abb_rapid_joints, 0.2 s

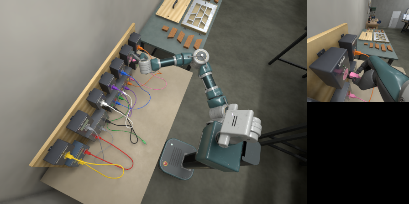R joints 111 49 -112 87 -126 89 -34, 677 -365 318, 58 -6 -81, -10 -100 1, 2, tips 17 35 124, 16 57 126, 7 46 63, -11 44 55, -22 42 50. Torso joints 769. Base. Camera 378 265 1211, 7 -40 -91, -93 -37 9
MoveAbsJ [110.6,48.8,-112.2,86.7,-126.2,88.6,-34.3], vmax, fine, tool0;
g_MoveTo 1.8;
Set_thumb [17.2,34.7,124.4];
Set_index [15.7,57.5,125.9];
Set_middle [6.6,45.6,62.6];
Set_ring [-10.6,43.6,55.3];
Set_little [-22.3,41.8,50.4];
Set_torso [768.8];
Set_base [0.0,0.0,0.0];

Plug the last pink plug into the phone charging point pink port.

MoveAbsJ [110.4,48.2,-112.1,85.6,-126.0,88.1,-35.1], vmax, fine, tool0;
g_MoveTo 0.0;
Set_thumb [19.1,55.7,116.4];
Set_index [19.8,35.5,116.1];
Set_middle [6.6,45.7,62.6];
Set_ring [-9.9,43.5,55.2];
Set_little [-21.9,41.9,50.3];
